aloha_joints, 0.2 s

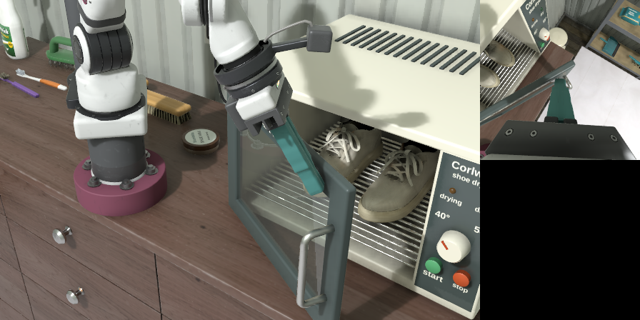R joints 67 17 101 17 54 99, 259 -387 255, 47 -16 -87, -32 -95 0, 0. Camera 98 -924 636, 12 84 -53, 99 -14 0
[1.176, 0.290, 1.760, 0.289, 0.940, 1.723, 0.00]

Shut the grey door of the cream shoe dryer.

[1.081, 0.329, 1.711, 0.304, 0.935, 1.733, 0.00]
